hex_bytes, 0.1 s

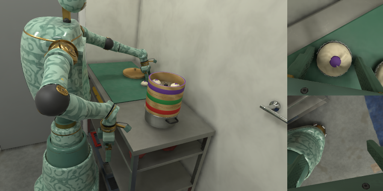R -96 686 724, -1 100 -1, 19 0 -98, 110. L 116 692 1590, 36 93 -10, -27 0 -96, 72. Base. Camera 1579, 5 47 88, 99 -10 0

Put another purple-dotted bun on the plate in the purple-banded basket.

8008008008008008000007FE7FD7FD8008008008CE800800800
